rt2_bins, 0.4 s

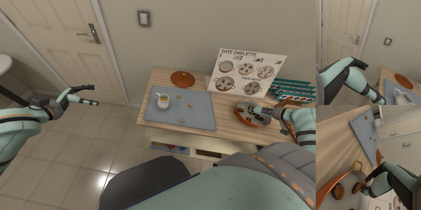R 229 -682 84, 32 -40 -86, 78 62 1, 6, tips 13 25 104, 14 48 105, 5 38 53. L 451 107 286, 13 -88 -45, -99 -16 3, 81, tips 13 10 103, 18 -89 104, 3 -89 105. Base. Camera 114 -28 606, 54 -22 -81, -34 -94 3

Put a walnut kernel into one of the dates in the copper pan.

0 111 114 121 128 128 122 255 127 126 129 128 130 129 128 128 129 128 128 128 128 128 128 0 128 128 128 128 128 128 128 128 128 128 128 128
